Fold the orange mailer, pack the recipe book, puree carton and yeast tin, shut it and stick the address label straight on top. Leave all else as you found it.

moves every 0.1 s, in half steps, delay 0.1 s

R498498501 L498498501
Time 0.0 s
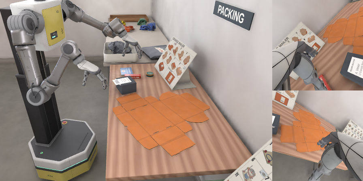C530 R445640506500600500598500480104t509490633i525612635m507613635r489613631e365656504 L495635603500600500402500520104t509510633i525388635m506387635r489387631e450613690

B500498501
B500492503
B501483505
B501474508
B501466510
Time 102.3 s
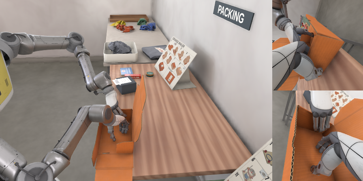C530 R477684454506600497552499586055t513518634i525594635m507584635r489588631e417648360 L481680487558582499499502600006t517460632i524438634m506438634r489437632e404604575

Rt500512499i500489500m500501500 L498512496500500487500t501485494
R499532494t500505500i500492500 L499514498501500488500t501484494m500505498r500503500
Rt499501500i500495500m500503501 L498518496500500487500t501484494i499508497r500505498
Rt499499501i500497501m500503501 L496522497500500476500t501484494r500506498
Rt499498501 L496524497500500471500t501484494m500505498
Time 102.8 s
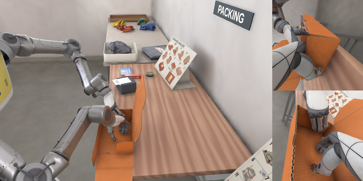C530 R477684454507600498551498586048t514521633i524588635m507583635r489588631e417648359 L481681487567574500499501600004t517460632i524440633m506439634r489438632e398614576

Rt499498501i500499500m500502500 L497522499500500482500t501483494
Rt499497501 Lt501483494
Lt501483494
Rt499496501 L500522500500502491500t501483494
Lt501483494
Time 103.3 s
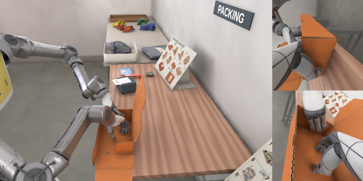C530 R478684454507600498551498586049t514521633i524587635m507586635r489588631e417648359 L481681487574568500498501600004t517460632i524440633m507439634r488439632e393623577

Ri501500500m500501500 Lt501483494
L500520500t501489497i499505499m500503499r500503499
Rt499495501 L499516498t500497500i500501500m500501500r500501500
Ri500500501 L499512498t500501500i500500499m500499500r500499500
L499506498i500499500
L499500498t500499499i500501499m500501499r500501499
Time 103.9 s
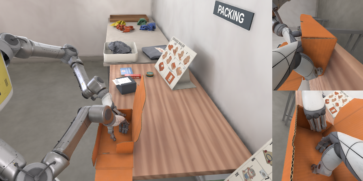C530 R478684454507600498551498586050t514520633i524587635m507587635r489588631e417648359 L481681487574567501498501600008t517462632i524438633m507437635r488438633e393623577

L499494498t500499500i500501500m500501500r500501500
L499490498t500502500i500498500m500498500r500497500
L499488498t499508501i500492501m500491500r500494499
L496478497496504497500t499505501i500495501m500494500r500495499
L488446497494508501500t499506501i500493501m500493500r500493499
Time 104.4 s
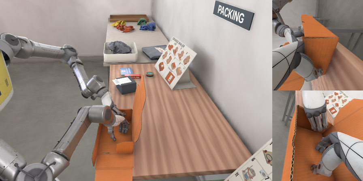C530 R478684454507600498551498586050t514520633i524586635m507587635r489588631e417648359 L481679487576565500499501600017t516466633i524433634m507432635r488434632e392623577

L481418502489510505500t499504501r500493500
L482410513484508512500t499507501i500493501m500494501r500491500
L489424523481502520500t499504501i500497501m500498501r500497500
L499448531481492529500t499505500i500494500m500495500r500496500
L508470536482486533500t500502500i500498500m499499500r500499500
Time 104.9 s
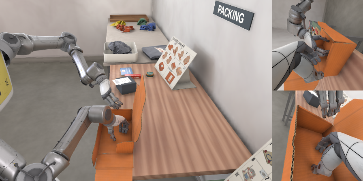C530 R478684454507600498551498586050t514520633i524586635m507587635r489588631e417648359 L477659491567573488501516599032t515474634i524425635m507426636r488425632e391600585

L512482539482484533500t500503500i500497500m499497500r500497500
L511486541482484533500t500501500
L510486540483484534500t500502500m500498500
L512486539483484534500i500499500m500498500r500499500
L512486539485484534500i500499500r500499500
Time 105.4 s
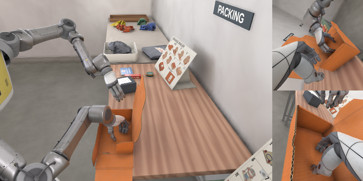C530 R478684454507600498551498586051t514520633i524586635m507587635r489588631e417648359 L478656500547587483483528595037t514476634i524423635m506422636r488422632e393584586

L511486541485484534500t500501500i500498500r500498500
L512486541485484534500t500501500
L512490541485484534500t500502500m500499500
L515492537485484534500t500501500e527456468
L518492534485482534500t500501500i500499500e522478476
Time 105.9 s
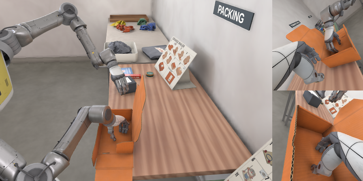C530 R478684454507600498551498586050t514520633i524586635m507587635r489588631e417648359 L480653511524594475461533586041t514478634i525421635m506421636r488420632e400561578

L519496526485482534500e522496481
L523498520482484533500t500501500m500499500r500499500e525508482
L527502511482484533500e527520483
L531504505483484534500t500501500i500499500e529526482
L535506499485484534500t500501500e533536480
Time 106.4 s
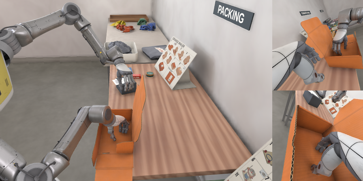C530 R478684454507600498551498586051t514520633i524586635m507587635r489588631e417648359 L485652516501593462440530574043t514479634i525420635m506420636r488419632e406559573

L538508496484482532500t500501500m500499500r500499500e533542480
L542510491482482533500e533544476
L542512487482482533500t500501500e535552475
L543512484482484533500e532558474
L542514485484482532500t500501500i500499500m500499500r500499500e532562474
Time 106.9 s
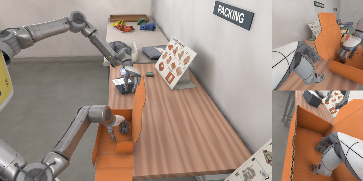C530 R478684454507600498551498586050t514520633i524586635m507587635r489588631e417648359 L495654514479582446421518558045t514480634i525419635m506419636r488418632e415572566

L542514487484482532500e530562470
Re490508498 L542512485484482532500t500501500e527570468
L542512485482482533500e526574466
L542516487482482533500t500501500i500499500r500499500
L542514487482482533500
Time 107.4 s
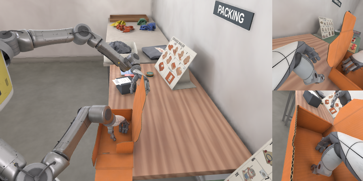C530 R478684454507600498551498586050t514520633i524586635m507587635r489588631e417648359 L504656510467566433411502546047t513481634i525418635m506418636r488417632e421585560

L541514483483484530500t500501500m500499499e525584440
L534512484486486526500
L529516491489486523500m500499500
L525508484490488520500e515578424
L518506458492492515500
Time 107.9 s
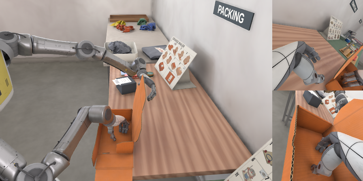C530 R478684454507600498551498586050t514520633i524586635m507587635r489588631e417648359 L513659507463548420407485534048t513481634i525417635m506417635r488416632e427605545

L513500434494496510500
L507502439e503502488
L502500457e497508499
L501498479e496504502
hold
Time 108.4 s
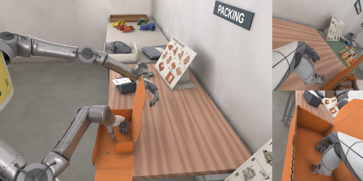C530 R478684454507600498551498586050t514520633i524587635m507587635r489588631e417648359 L516659495462542418408480533048t513482634i525417635m506416636r488416632e429610537

hold
hold
hold
R498540492 L485500505
R498546492 L470496512500498500500
L453488513500496500500
